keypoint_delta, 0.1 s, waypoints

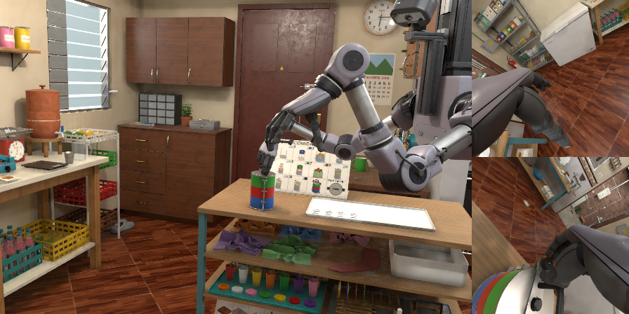R 148 390 1842, -26 96 4, -15 0 -99, 31, tips 15 24 124, 23 70 126, 5 70 126, -11 40 66, -27 38 59. L 144 143 972, 0 100 0, 100 0 1, 96, tips 15 12 123, 26 -105 124, 5 -106 125, -16 -106 122, -40 -102 103. Base. Camera 1357, 1 18 98, 100 -4 0

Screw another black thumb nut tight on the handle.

R500499500499500495500501505t500503500i500495500m500496500r500500500l500500500 L500500500 B500500500
